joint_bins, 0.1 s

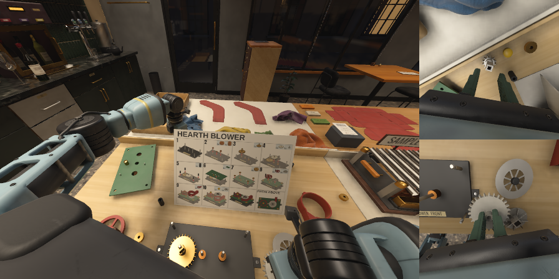R joints 93 36 -86 140 -108 98 72, 294 -120 97, 1 0 -100, 50 -87 1, 15. L joints 103 37 -83 54 84 -85 -9, 636 370 84, -1 -1 -100, -43 -90 1, 38. Torso joints 424. Base. Camera 185 30 561, 71 27 -65, 36 -93 0

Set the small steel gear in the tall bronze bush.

134 112 125 121 133 127 138 1 128 127 128 126 128 128 127 89 128 128 128 128
